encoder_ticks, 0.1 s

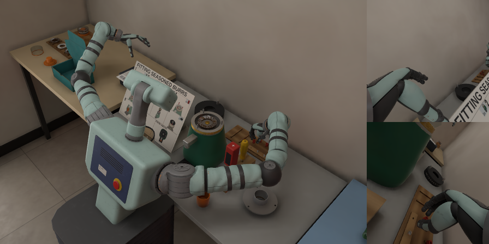R joints 94 67 -67 78 141 -76 -27, 636 -205 94, -1 0 -100, 27 96 0, 17, tips 12 25 105, 20 54 106, 5 54 105. L joints 42 91 15 66 159 -99 15, 538 484 313, 14 -60 -79, -89 27 -36, 81, tips 13 10 103, 18 -89 104, 3 -89 105. Torso joints 105. Base. Camera -411 -784 1193, 53 53 -66, 71 -70 1
3122,2813,1280,2936,3652,1183,1746,17,12,25,105,20,54,106,5,54,105,2525,3086,2222,2799,3854,926,2224,81,13,10,103,18,-89,104,3,-89,105,105,0,0,2048

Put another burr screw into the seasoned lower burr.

3086,2785,1290,2871,3646,1184,1686,17,12,24,104,20,55,105,5,54,105,2524,3086,2223,2799,3855,926,2224,81,13,10,103,18,-89,104,3,-89,105,105,0,0,2048
